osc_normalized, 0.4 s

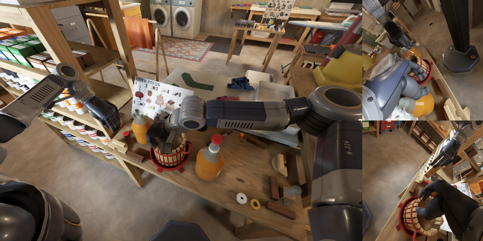R 383 122 1044, 0 -1 -100, 30 95 -1, 26, tips 15 26 125, 24 68 125, 7 67 125, -10 40 66, -21 39 59. L 449 354 1044, 0 0 -100, 30 96 0, 26, tips 14 -26 124, 23 -67 125, 6 -67 125, -10 -41 66, -21 -39 59. Base. Camera 113 11 1495, 67 8 -74, 12 -99 0

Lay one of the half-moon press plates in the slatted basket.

[0.077, -0.436, 0.129, 0.008, 0.037, -0.503, 0.19, 0.000, -0.021, 0.000, 0.000, 0.019, 0.000, 0.000, 0.022, 0.000, 0.000, 0.000, 0.000, 0.000, 0.000, 0.000, 0.000, 0.000, 0.000, 0.000, 0.000, 0.000, 0.46, 0.000, 0.000, 0.000, 0.000, 0.000, 0.000, 0.000, 0.000, 0.000, 0.000, 0.000, 0.000, 0.000, 0.000, 0.000, 0.000, 0.000, 0.000]
